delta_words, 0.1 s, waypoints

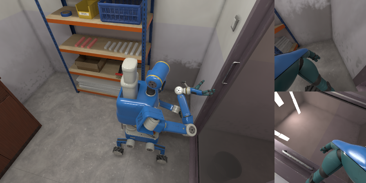R 547 813 820, 87 -33 37, 39 -1 -92, 96, tips 16 -12 123, 21 104 125, 4 106 125. L 460 1369 951, 42 90 -11, 7 -15 -99, 96, tips 15 12 123, 21 -106 124, 4 -106 125. Base. Camera 1733, -1 73 68, 100 1 0

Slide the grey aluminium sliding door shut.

R left 40 down 50 near 40 tipaway 0t500500500i500501500m500500500 L up 1 near 1 tipaway 0t500500500 B501500500
